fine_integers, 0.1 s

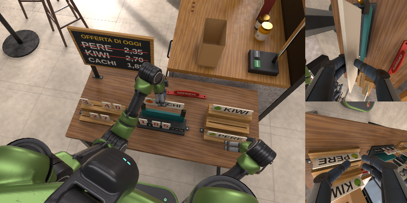R 400 -377 1006, 29 47 -83, -27 87 40, 26, tips 0 -22 145, 12 21 146, -12 21 146. L 541 -34 1053, -31 -25 -91, 95 -7 -31, 0, tips 0 2 141, 12 -12 147, -12 -13 147. Base. Camera 59 -91 1991, 45 10 -89, 19 -98 -2
39959,-37725,100559,-2855,26954,6481,2557,0,-2163,14521,1152,2104,14625,-1152,2103,14626,54127,-3409,105311,-21783,-21176,6396,0,0,187,14114,1151,-1208,14697,-1152,-1257,14707,0,0,0

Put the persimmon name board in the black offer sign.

39911,-37691,100578,-2857,26949,6482,2619,0,-2214,14487,1152,2026,14637,-1151,2111,14617,54086,-3327,104842,-21658,-21072,6428,0,0,-2290,12467,1152,1687,13099,-1151,1583,13175,-7,-1,-2
